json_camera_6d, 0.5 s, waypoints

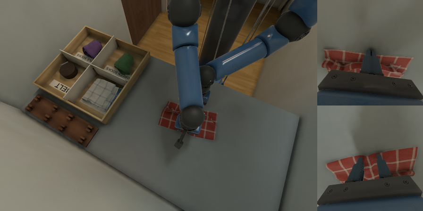R 121 108 709, 7 33 94, -95 -26 16, 36. L 165 1 761, 1 48 88, 94 30 -17, 2. Base. Camera 731, -4 -37 -93
{"right": {"position": [0.121, 0.108, 0.709], "rotation": [-0.300, 0.907, -0.296, -0.952, -0.263, 0.158], "gripper": 0.036}, "left": {"position": [0.165, 0.001, 0.761], "rotation": [0.343, -0.827, 0.445, 0.939, 0.299, -0.168], "gripper": 0.002}, "base": [0.000, 0.000, 0.000]}

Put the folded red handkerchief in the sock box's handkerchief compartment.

{"right": {"position": [0.120, 0.113, 0.722], "rotation": [-0.293, 0.909, -0.298, -0.955, -0.260, 0.144], "gripper": 0.036}, "left": {"position": [0.165, 0.001, 0.761], "rotation": [0.343, -0.827, 0.445, 0.939, 0.299, -0.168], "gripper": 0.005}, "base": [0.000, 0.000, 0.000]}
